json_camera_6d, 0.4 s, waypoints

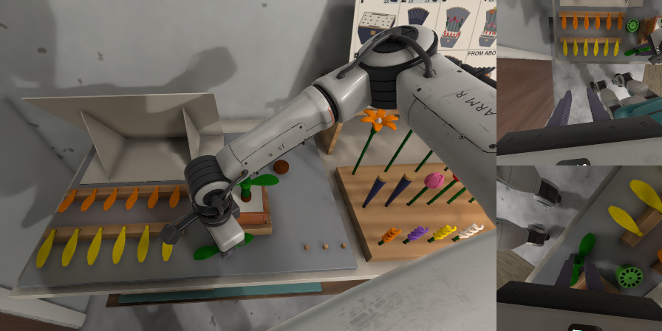R -61 192 549, 0 65 76, -56 -63 54, 24. L -376 106 212, 0 65 76, 98 -15 13, 38. Base. Head -22 49. Camera 1333, 0 -65 -76
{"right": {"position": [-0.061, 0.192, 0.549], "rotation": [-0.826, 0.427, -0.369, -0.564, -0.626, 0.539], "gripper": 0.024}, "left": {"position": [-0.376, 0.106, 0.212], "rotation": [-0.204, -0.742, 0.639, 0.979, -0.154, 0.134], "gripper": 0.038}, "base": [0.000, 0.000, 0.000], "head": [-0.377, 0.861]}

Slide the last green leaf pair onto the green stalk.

{"right": {"position": [-0.019, 0.114, 0.441], "rotation": [-0.770, 0.483, -0.417, -0.638, -0.584, 0.502], "gripper": 0.000}, "left": {"position": [-0.376, 0.105, 0.212], "rotation": [-0.204, -0.742, 0.639, 0.979, -0.155, 0.133], "gripper": 0.038}, "base": [0.000, 0.000, 0.000], "head": [-0.376, 0.861]}
